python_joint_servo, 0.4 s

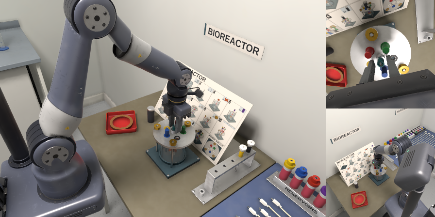R joints -6 31 95 0 54 -4, 473 41 169, -1 0 -100, 17 -99 0, 31. Torso joints 576. Base. Camera 132 -557 772, 35 72 -60, 91 -42 2
arm.servo_j([-0.097, 0.543, 1.663, 0.002, 0.941, -0.073])
arm.gripper.move(0.031)
torso.move(0.576)
base.move(0.000, 0.000, 0.000)

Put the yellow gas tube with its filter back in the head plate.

arm.servo_j([-0.096, 0.509, 1.640, 0.003, 0.997, -0.074])
